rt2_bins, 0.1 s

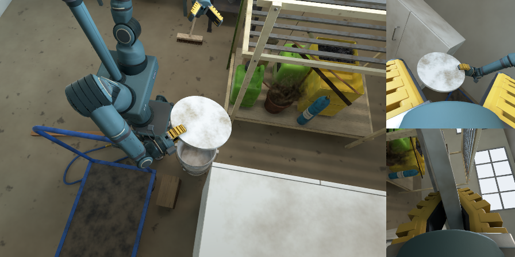R 430 -289 1094, 69 72 0, 0 0 100, 1. L 462 91 1307, 39 -91 -13, -81 -41 43, 87. Camera 533 -601 1922, -7 37 -93, 98 17 0

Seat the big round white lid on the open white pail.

0 127 129 109 128 128 128 255 128 128 128 128 128 128 1
